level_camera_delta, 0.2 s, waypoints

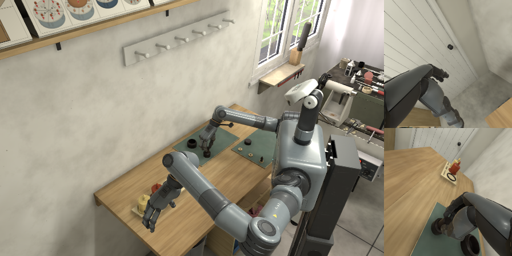R 111 1218 1443, 0 100 0, -75 0 -66, 18, tips 16 30 123, 25 65 125, 6 65 124, -14 43 56. L -96 939 747, 0 100 1, 74 0 67, 96, tips 17 13 122, 29 -106 123, 6 -107 125, -18 -107 121. Camera 2169, 1 60 80, 100 -2 0

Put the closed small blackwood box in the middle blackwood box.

R500506500500500500485t501514496i499493498m500494498r500500500 L500500500
